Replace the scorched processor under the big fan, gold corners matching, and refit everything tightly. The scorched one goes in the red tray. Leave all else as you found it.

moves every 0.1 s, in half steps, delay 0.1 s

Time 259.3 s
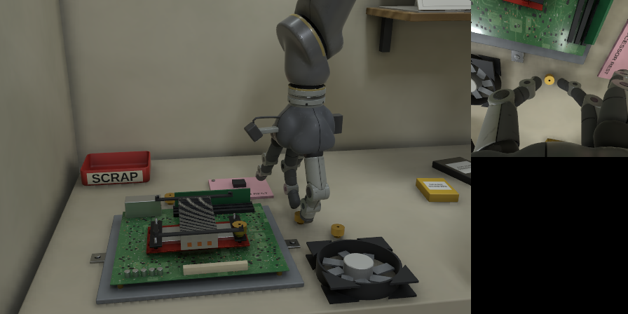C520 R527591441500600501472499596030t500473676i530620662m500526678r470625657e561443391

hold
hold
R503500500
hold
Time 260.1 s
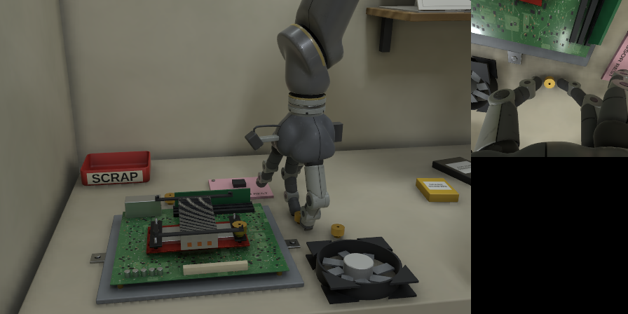C520 R527593441499600502472498596026t500474676i530620662m500524678r470625657e560444392

Rt500505500m500494500
Rt500503499i500505496m500495499r500499501
Rt500505498i500502498m500491497r500496504
Rt500508497i500497502m500488495r500493506
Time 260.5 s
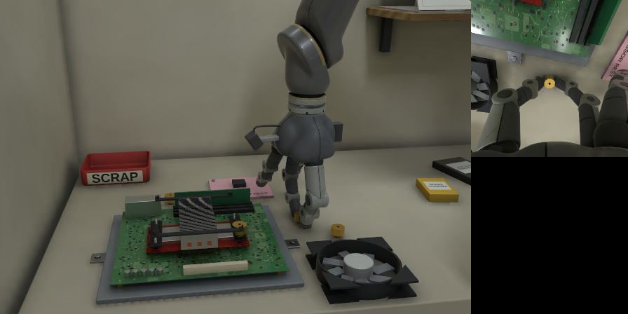C520 R527593441499600502472498596018t500478676i530620661m500520679r470625657e560444392

Ri500493506r500492507
Rt500508497i500493505m500488496r500489508
Ri500495503r500492506
Ri500496503r500494505
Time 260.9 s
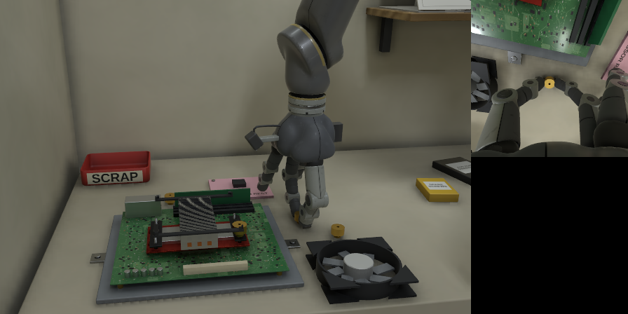C520 R527593441499600502472498596017t500479676i530612668m500519678r470613666e560444392

R500498500i500493504r500493505
R500488500i500493504r500497502
R500474500i500497502
R500454500i500496502
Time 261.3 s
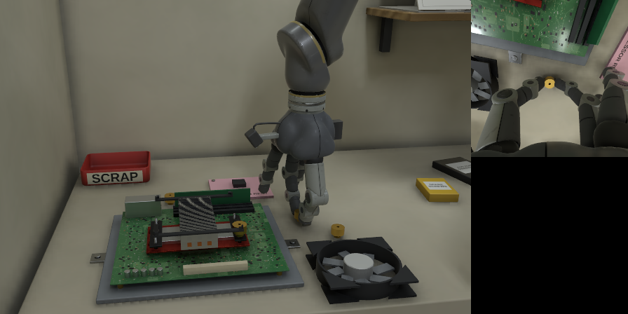C520 R527591441499600502472498596017t500479676i530604672m500519678r470607671e561443392

R499436498
R496428498500494500500i500497501
R491430494500486500500i500497501
R476444487500470497500i500496502
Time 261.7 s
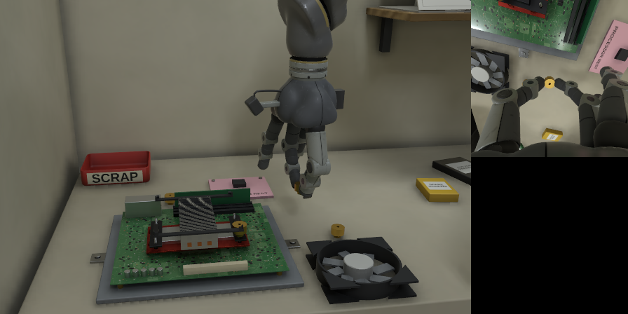C520 R526577441499600502468498595017t500479676i530601674m500519678r470605672e569437388

R459460477500452497500
R442480467499430498500i500495502
R432494460500414500500
R426500457500408500500
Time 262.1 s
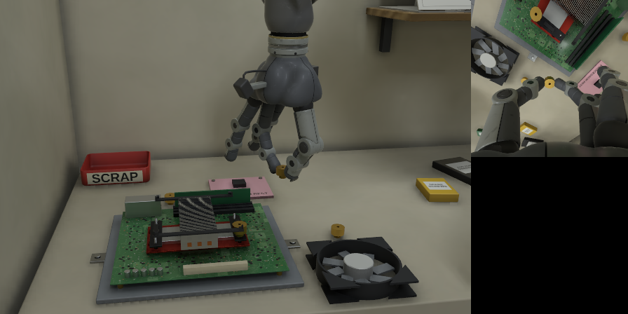C520 R516569435499600501430498572017t500479676i530596676m500519678r470605672e573434386

R424502456500406500500
R426500457498406501500
R427500456498406501500e471520508
R424500456500406500500
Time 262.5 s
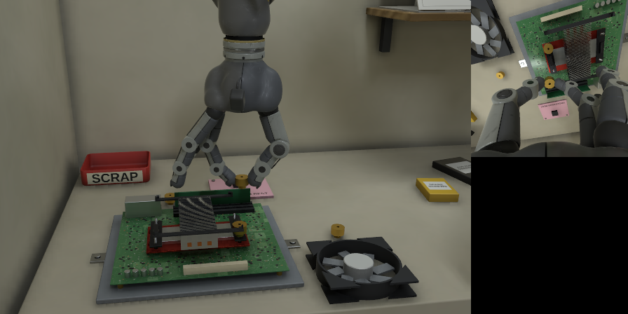C520 R499570425498600500400498506017t500479676i530595676m500519678r470605672e568437389

R424500456500408500500
R426500457498406501500
R428500458498406501500
R428500458500410503500
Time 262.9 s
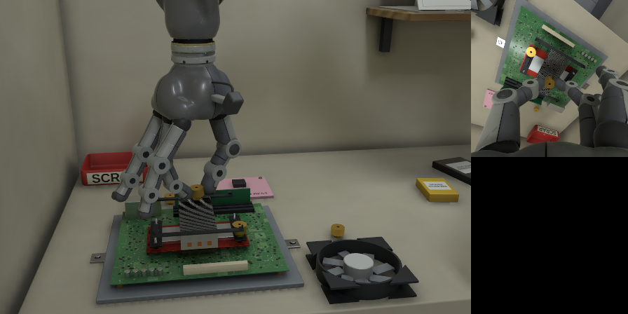C520 R482570415499600499422499438017t500479676i530595676m500519678r470605672e561443391

R433506461500418503500
R455522475500444500500
R476538487500470500500
R491542494500488503500
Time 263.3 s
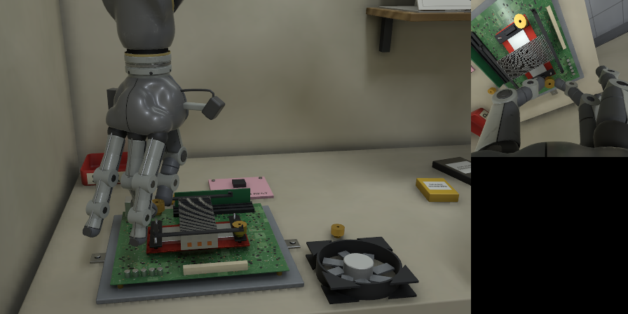C520 R470573408500600499464499407017t500479676i530595676m500519678r470605672e553451394

R499538498
R502522499
R500506500500500500500
hold
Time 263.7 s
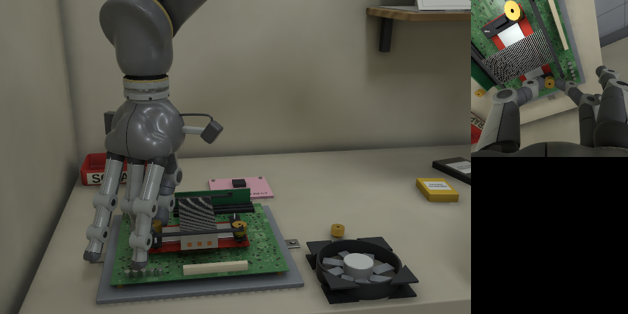C520 R469580407499600499467498406017t500479676i530595676m500519678r470605672e550454395

hold
hold
R501504502497500502500
R502510503495500503500
R502512503
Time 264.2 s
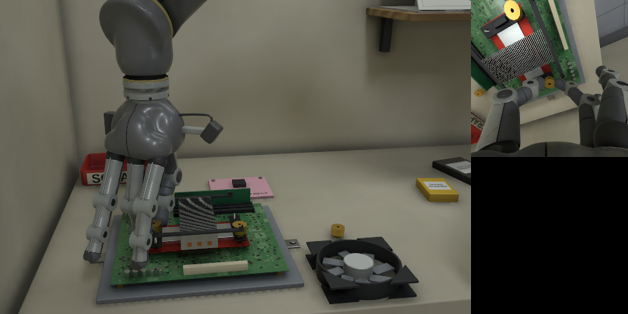C520 R469580407499600498467497406017t500479676i530595676m500519678r470605672e550454396

R501510502498502501500
R500508500498512501500
R500508500497524500500
R502508499499538498500e495502479
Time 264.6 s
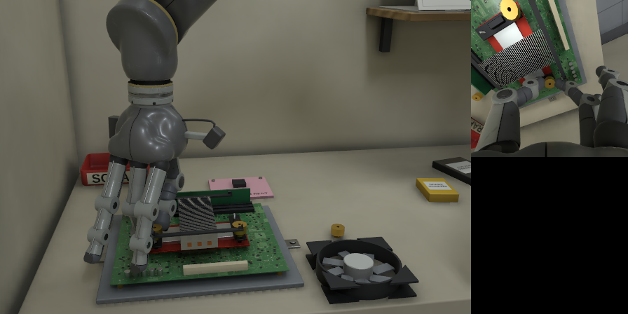C520 R469582408497600496463495407016t500480675i530595676m500519678r470605672e550455397

R500502500500544500500
R502500499501530502500
hold
R500500500
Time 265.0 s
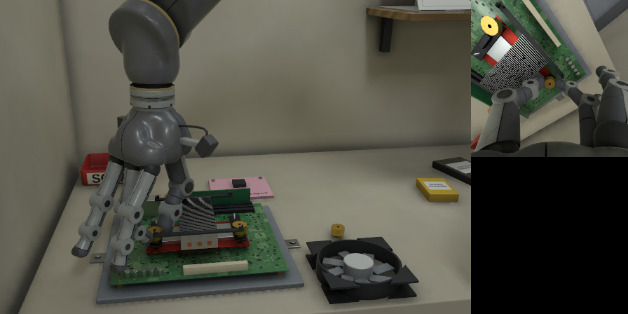C520 R470583408496600497440495420016t500480675i530595676m500519678r470605672e549455393

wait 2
Rt500503499m500493498r500501499
Rt500499500m500499500r500501500
Rt500498500m500502500
Rt500497500m500503500r500502499
Rt500497500m500504500
